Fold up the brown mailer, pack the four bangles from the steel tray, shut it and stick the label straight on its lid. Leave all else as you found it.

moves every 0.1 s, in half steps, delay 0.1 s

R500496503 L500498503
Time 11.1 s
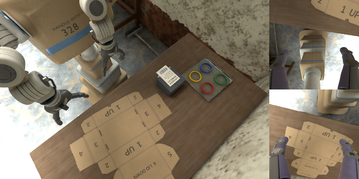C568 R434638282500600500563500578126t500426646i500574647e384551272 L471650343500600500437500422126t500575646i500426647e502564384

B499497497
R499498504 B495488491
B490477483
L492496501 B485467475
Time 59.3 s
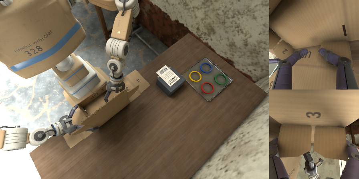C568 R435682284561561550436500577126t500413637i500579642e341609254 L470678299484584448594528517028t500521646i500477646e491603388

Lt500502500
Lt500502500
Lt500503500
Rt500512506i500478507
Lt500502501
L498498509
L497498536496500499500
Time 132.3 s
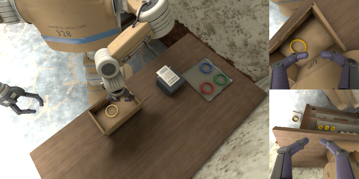C568 R382655288528594482568494573026t500479646i500521647e319578332 L487665303501600497599499510026t500521630i500479631e527576343

L625492590498458496500
L632494585498456496500
L640498565498456496500
L643502535498458496500e573526579
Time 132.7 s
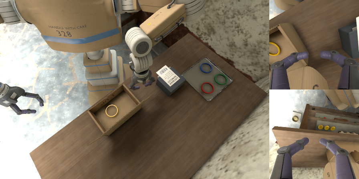C568 R382655288528594482568494573026t500479646i500521647e319578332 L513664320504600495592498539026t500521630i500479631e549578361

L651506510498456496500e554528566
L651506497498458496500e538530548
L653508494498458496500e528528538
L653510497497460495500e520522526
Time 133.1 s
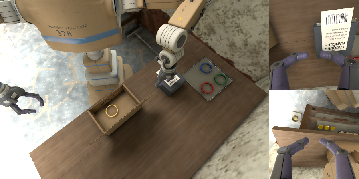C568 R382655288528594482568494573026t500479646i500521647e319578332 L544665321506600495577498564026t500521630i500479631e559584374

L651520506497460495500e517526521
L647532520497464495500e515528517
L645544534497466495500
L640548540497468495500
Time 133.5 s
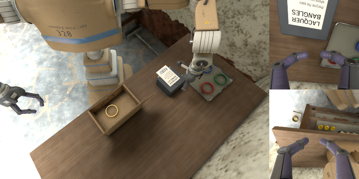C568 R382655288528594482568494573026t500479646i500521647e319578332 L574670323509600495557499582026t500521630i500479631e563590378

L638552541498468493500e508548496
L631550541498470493500e502552478
L605548535498476493500
L564542523498486496500
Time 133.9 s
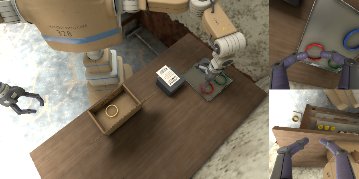C568 R382655288528594482568494573026t500479646i500521647e319578332 L598680329511599495540500591026t500521630i500479631e564597377

L527528511498494496500
L508512506
L500500503
hold
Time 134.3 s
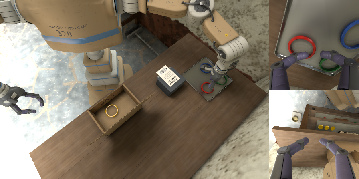C568 R382655288528594482568494573026t500479646i500521647e319578332 L607687332513599495534500594026t500521630i500479631e563602375

hold
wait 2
L493496502
hold
hold
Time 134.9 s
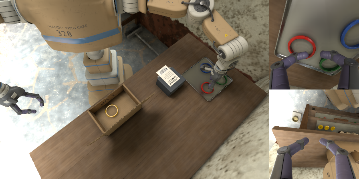C568 R382655288528594482568494573026t500479646i500521647e319578332 L606687332513599495535500594026t500521630i500479631e563601375

hold
L499512504t500495500i500505500
L499528504
L499528504t500496500i500505500e497526490
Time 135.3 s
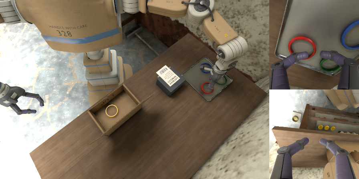C568 R382655288528594482568494573026t500479646i500521647e319578332 L607688332513599495534500594024t500520630i500480631e563602375

L498516503t500497500i500505500
L496506505t500497500i500505500
L498500503t500497500i500505500
Lt500497500i500505500
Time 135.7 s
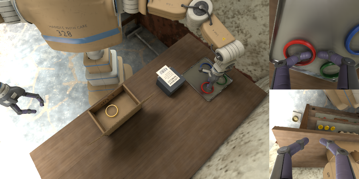C568 R382655288528594482568494573026t500479646i500521647e319578332 L607692332513599495534500594010t500514630i500488630e563605375

Lt500497500i500505500
Lt500497501i500504501
Lt500502500i500500501
Lt500500499i500502498
Lt500498498i500505496
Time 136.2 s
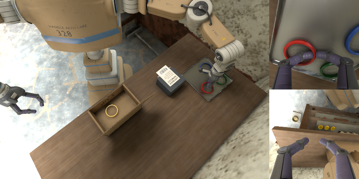C568 R382655288528594482568494573026t500479646i500521647e319578332 L607692332513599495534500594004t500512629i500492630e563605374

Lt500496498i500506496
hold
L498494503t500496499i500506498
L498480503t500498500i500504499
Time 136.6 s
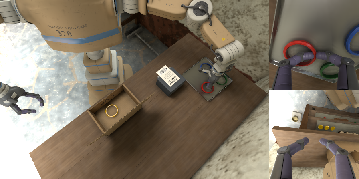C568 R382655288528594482568494573026t500479646i500521647e319578332 L607693332513599495534500594002t500511628i500493629e563605375

L493464499t500499500i500502500
L464444487500502500500
L431432471
L406430458500504500500i500503498
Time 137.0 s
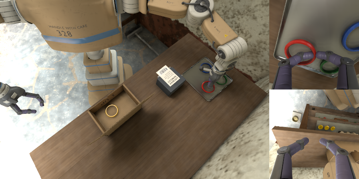C568 R382655288528594482568494573026t500479646i500521647e319578332 L605687331513599495535500594003t500511629i500492630e564603376

L392436450500506500500t500498499e490462484
L384438446502506501500i500504497e481454467
L382442449502506501500t500497499i500505497e474448459
L375448464502506501500t500497498i500506497e473446466
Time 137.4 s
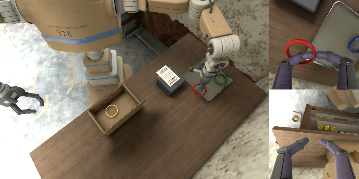C568 R382655288528594482568494573026t500479646i500521647e319578332 L581672320514599494539500592002t500511629i500493630e562592374

L369460485502506501500t500496498e476448478
L364472510500506503500e482458488
L359482526500506503500t500496498i500507496e482460491
L363488537500506503500e477462484
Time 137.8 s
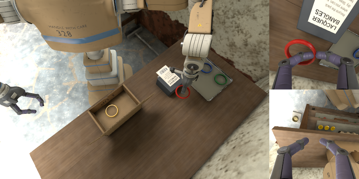C568 R382655288528594482568494573026t500479646i500521647e319578332 L555665318514599494543500590002t500511629i500493630e558583372

L362490538500506503500e471468472
L359490539503506502500e462470457
L363492534503506502500e450466447
L361492520502506504500e433464434
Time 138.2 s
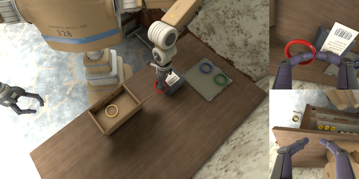C568 R382655288528594482568494573026t500479646i500521647e319578332 L528663325514599493546500589001t500511629i500493630e550576365

L361494501502506504500e416468423
L368498469502508504500
L378504441503508502500
L380504422500508503500
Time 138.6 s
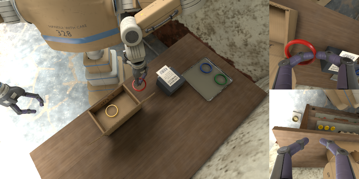C568 R382655288528594482568494573026t500479646i500521647e319578332 L504663324514599493550500587001t500511629i500493630e537571353

L383504419500508503500
L386506422500508503500e379512447
L391514425499508502500
L415538440499508502500
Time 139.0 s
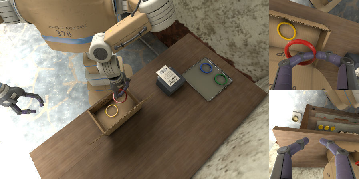C568 R382655288528594482568494573026t500479646i500521647e319578332 L481664308513599494554498584001t500511629i500493630e513572339

L447564460
L477582477
L495582491496502502500
L501574498
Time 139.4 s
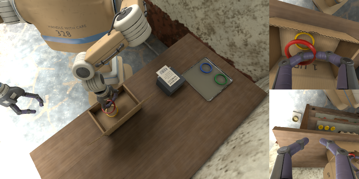C568 R381655288528594482568494573026t500479646i500521647e319578332 L468677298513599493557498582001t500511629i500493630e498585332

L502556501
L502538501t500496499i500506497
L503524502t500498500i500504499
L503510502t500499500i500503499
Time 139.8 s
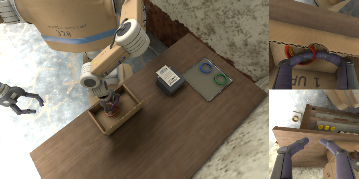C568 R381655288528594482568494573026t500479646i500521647e319578332 L468688298512599492558499582002t500511629i500493630e498591330

hold
Lt500498499
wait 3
L503498502
L506498502
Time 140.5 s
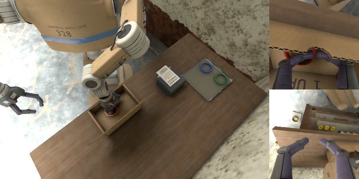C568 R381655288528594482568494573026t500479646i500521647e319578332 L468689298512599492558500582002t500511630i500493631e498591330

hold
hold
hold
Lt500499499i500502499
Lt500499500i500501500
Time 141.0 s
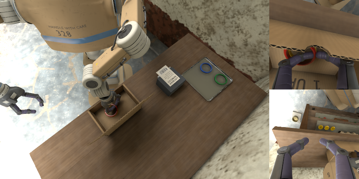C568 R382655288528594482568494573026t500479646i500521647e319578332 L469689298512599492558500582002t500511630i500493631e498591330

Lt500502500i500498500
Lt500504500i500496500
Lt500510501i500489499
Lt500509500i500488500
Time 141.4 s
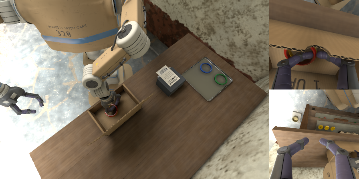C568 R382655288528594482568494573026t500479646i500521647e319578332 L469689298512599492558500582008t500515630i500490631e498591330

Lt500505500i500491500
Li500496500
hold
hold
L502492504
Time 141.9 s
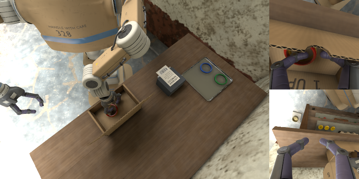C568 R382655288528594482568494573026t500479646i500521647e319578332 L469689298512599492558500582026t500521630i500480630e498591330

L502480504
L502454504
L501418506
L513396518502496501500
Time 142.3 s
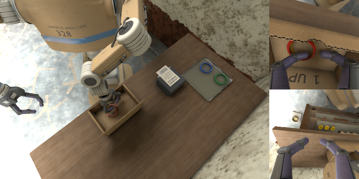C568 R382655288528594482568494573026t500479646i500521647e319578332 L469683298512599492558500582026t500521630i500480630e499589331

L548402543502488501500e559434532
L583426566500482503500e589434546
L610458583502478504500e612450556
L621482592503474505500e622476562
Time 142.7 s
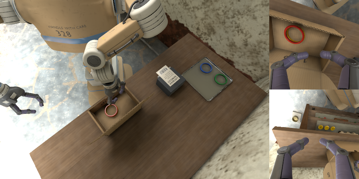C568 R382655288528594482568494573026t500479646i500521647e319578332 L479666307511599492551501586026t500521630i500480630e511575337

L626492595503474505500
L629494585503474502500
L637496569503474502500
L639498537505474504500
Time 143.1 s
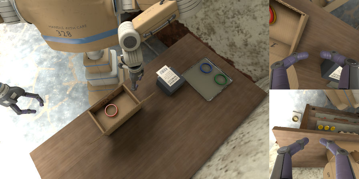C568 R382655288528594482568494573026t500479646i500521647e319578332 L505664324508599495534502594026t500521630i500480630e537572352

L646502504505476504500e577536574
L650504479503478502500e550530556
L653506469502480501500e531526535
L650506466500480500500e516520512
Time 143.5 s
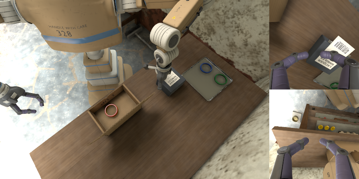C568 R382655288528594482568494573026t500479646i500521647e319578332 L538665322504600498517501598026t500521630i500480630e556580370

L653506466500480500500e507520495
L649510480500480500500
L643518510500480500500
L636526545500480500500
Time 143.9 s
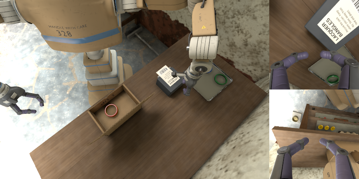C568 R382655288528594482568494573026t500479646i500521647e319578332 L568668318502600499503500600026t500521630i500480630e558585370

L625536577501482498500
L616540595500484497500
L608542599500486497500e526546541
L607542600500484500500e518552525
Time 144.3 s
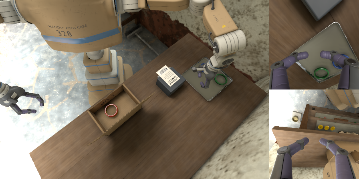C568 R382655288528594482568494573026t500479646i500521647e319578332 L592676334501600499492501600026t500521630i500480630e564593379

L602544597502484501500e507550498
L583542582503488500500e501542480
L549536547502494497500e497536475
L523526523e497528482
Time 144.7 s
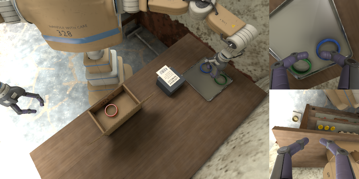C568 R382655288528594482568494573026t500479646i500521647e319578332 L608684349499600500484499599026t500521630i500480630e565600379

hold
hold
hold
hold
hold
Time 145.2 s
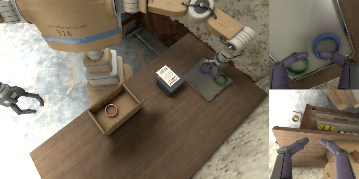C568 R382655288528594482568494573026t500479646i500521647e319578332 L610687350500600501483499599026t500521630i500480630e564603377

L496496502
L492496501
hold
hold
hold
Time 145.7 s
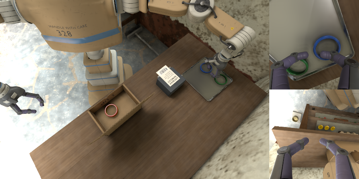C568 R382655288528594482568494573026t500479646i500521647e319578332 L609687350500600501483499599026t500521630i500480630e565603378

L496514505t500493499i500505500
L497528508
L497528508t500495500i500505500
L496516505t500498500i500505500
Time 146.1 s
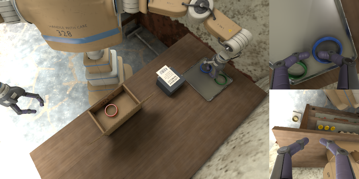C568 R382655288528594482568494573026t500479646i500521647e319578332 L609691351500600501483499599016t500515630i500483630e565605378

L498506503t500498500i500505500
Lt500498500i500505500
Lt500497500i500504500
Lt500497501i500504501
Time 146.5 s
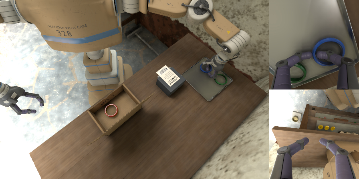C568 R382655288528594482568494573026t500479646i500521647e319578332 L609692351500600501483499599008t500513630i500489630e565606379

Lt500497501i500504501
Lt500501500i500500501
Lt500500499i500502498
Lt500498498i500505497
Lt500496497i500507496
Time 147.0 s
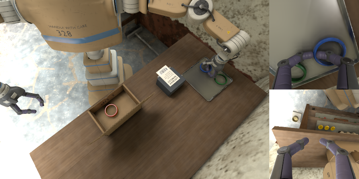C568 R382655288528594482568494573026t500479646i500521647e319578332 L609693351500600501483499599003t500511629i500492629e565606379

Lt500496498i500506497
L496494502t500496498i500506497
L496480502
L491462498
L469444478499504502500
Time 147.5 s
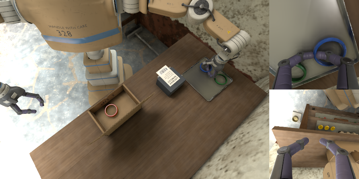C568 R382655288528594482568494573026t500479646i500521647e319578332 L609691351500600501483499599002t500511629i500493629e565604379

L442432451499510502500
L419428428500514500500
L407432418501516498500
L404438415500518500500
